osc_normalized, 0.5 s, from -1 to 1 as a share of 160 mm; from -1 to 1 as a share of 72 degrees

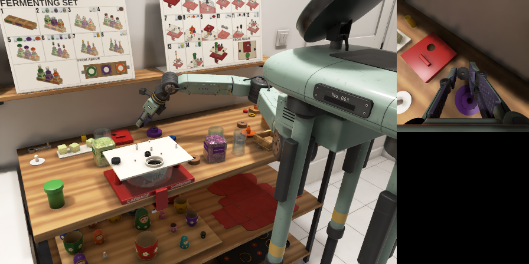R 858 245 61, 50 33 -80, 59 -80 5, 25. Base. Camera -340 696 632, 76 -47 -44, -52 -86 3

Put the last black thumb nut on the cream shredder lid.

[-0.621, 0.062, 0.217, -0.054, 0.027, 0.269, 1.00, 0.000, 0.000, 0.000]
